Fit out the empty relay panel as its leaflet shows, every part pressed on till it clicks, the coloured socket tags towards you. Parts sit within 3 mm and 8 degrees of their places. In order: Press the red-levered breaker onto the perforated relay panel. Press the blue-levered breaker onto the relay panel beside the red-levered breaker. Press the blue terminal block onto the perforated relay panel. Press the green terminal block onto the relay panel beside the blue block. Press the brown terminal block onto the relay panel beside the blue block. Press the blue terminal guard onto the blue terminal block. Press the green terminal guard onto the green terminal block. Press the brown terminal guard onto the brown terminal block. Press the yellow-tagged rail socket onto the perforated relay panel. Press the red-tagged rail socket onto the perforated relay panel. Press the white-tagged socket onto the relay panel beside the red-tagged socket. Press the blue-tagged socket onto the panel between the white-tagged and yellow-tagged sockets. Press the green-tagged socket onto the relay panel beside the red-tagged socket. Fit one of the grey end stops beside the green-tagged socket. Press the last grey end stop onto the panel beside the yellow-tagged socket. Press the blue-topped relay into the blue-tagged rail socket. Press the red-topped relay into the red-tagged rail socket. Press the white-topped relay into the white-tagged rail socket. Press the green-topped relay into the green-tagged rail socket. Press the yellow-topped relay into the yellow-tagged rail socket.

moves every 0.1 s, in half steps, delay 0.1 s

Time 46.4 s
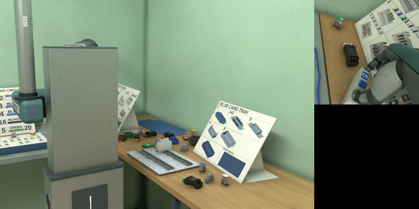C511 R414625740483598505525499597026t514517624i515574625m507543570e417511647

hold
R500502500
hold
hold
R500500500t501509499i501492499
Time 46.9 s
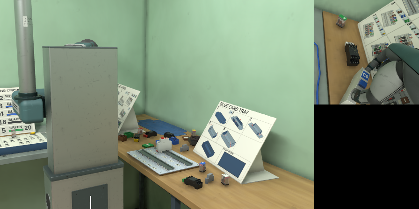C511 R414625740486599503520500598026t515517624i515574625m507543570e417511647

R500496500t501516498i502485498m500500498
R503476497t502522496i503479495m500500497
R508450491t501522496i502479495m500500497
R532434469500504500500t501522495i502478494m500500497
R557430446500510500500m500500497
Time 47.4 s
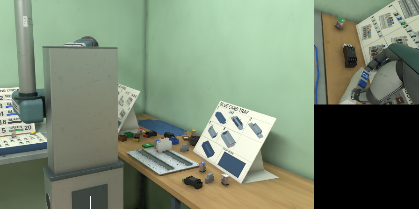C511 R415620739487599503521500598024t516519624i516573625m507544567e418506646

R575444427500514500500
R586462413499516501500
R587478403497518500500m500501498
R584486397497518500500
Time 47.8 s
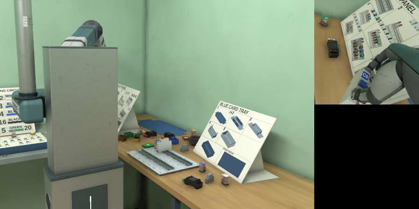C511 R429608725487599505530499595024t515519624i515573625m507544564e425487640

R581492392499518499500
R578498389500520500500
R576500388499520501500
R576502388497522500500
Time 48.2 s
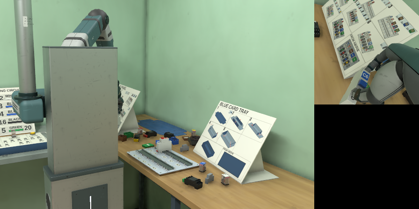C511 R446606702487599507543499590025t515519624i515573625m507545563e433476632

R581502389497524500500
R586500392500526500500
R594500399500528500500
R601500408497530500500
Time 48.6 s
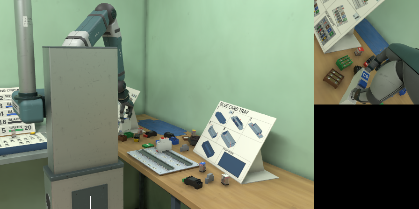C511 R462606679489599509558499581025t515519624i515573625m507545563e444471624

R613502422497532500500
R620502435500532500500
R620508440500530500500
R615514443499528499500
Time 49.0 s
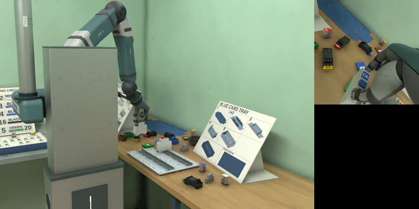C511 R485606662490599511575500566025t515519624i515573625m507545563e456470616

R595526450499522499500
R574534457499518499500
R546540472
R522540485501506499500t500522495i503477494
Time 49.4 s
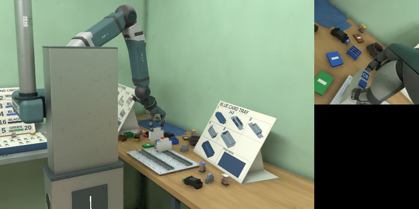C511 R504611652492599512585501552025t515519624i515573625m507545563e467475611

R508526491
hold
hold
hold
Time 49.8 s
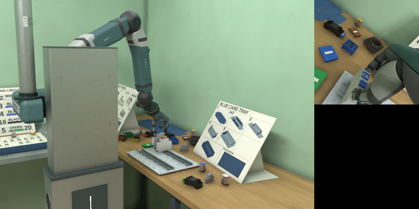C511 R507617651493599513587500550025t514519624i514573625m507545563e471480612

R501504499
R501510499499500501500
R500512500
R500512500
